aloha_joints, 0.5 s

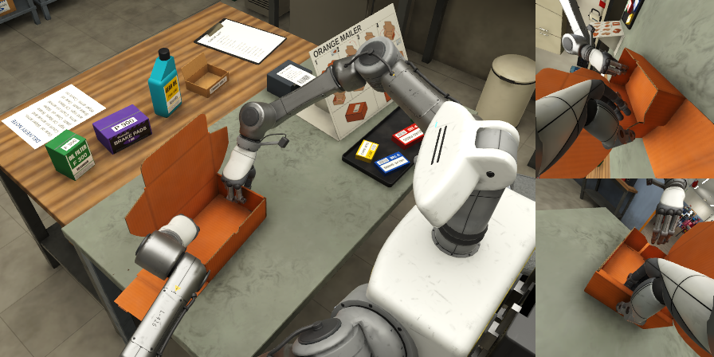R joints 82 48 -110 76 -31 43 89, 625 -122 48, 1 -3 -100, -14 99 -4, 3, tips 17 38 132, 24 57 132, 6 57 132, -11 47 59. L joints 43 57 -59 125 41 -45 -8, 606 131 100, 50 3 -87, -17 98 -7, 29, tips 15 -27 134, 25 -72 136, 4 -72 135, -11 -69 131. Torso joints 713. Base. Camera -33 510 1087, 46 -51 -73, -75 -66 -1
[0.751, 1.003, -1.030, 2.177, 0.719, -0.789, -0.144, 0.28, 0.015, -0.027, 0.134, 0.025, -0.072, 0.136, 0.004, -0.072, 0.135, -0.011, -0.069, 0.131, 1.426, 0.843, -1.921, 1.327, -0.535, 0.751, 1.550, 0.03, 0.017, 0.038, 0.132, 0.024, 0.057, 0.132, 0.006, 0.057, 0.132, -0.011, 0.047, 0.059, 0.713, 0.000, 0.000, 0.000]

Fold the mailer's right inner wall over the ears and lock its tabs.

[0.808, 1.199, -0.975, 2.215, 1.324, -0.558, -0.284, 0.38, 0.014, -0.022, 0.134, 0.025, -0.078, 0.136, 0.006, -0.079, 0.136, -0.011, -0.079, 0.131, 1.414, 0.835, -1.922, 1.313, -0.531, 0.755, 1.542, 0.00, 0.021, 0.075, 0.113, 0.022, 0.044, 0.127, 0.005, 0.042, 0.124, -0.011, 0.047, 0.060, 0.712, 0.000, 0.000, 0.000]
